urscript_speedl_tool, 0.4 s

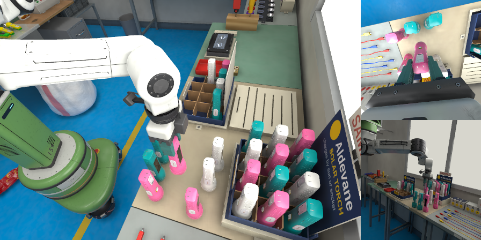R -68 428 266, 0 100 -1, 30 1 95, 38. Base. Camera 630, -8 78 62, 99 11 0

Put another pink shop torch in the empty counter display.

speedl(in_tool([-0.004, 0.236, -0.001, 0.00, 0.00, 0.00]), a=5)
rq_move(179)
set_base([0.000, 0.000, 0.000])
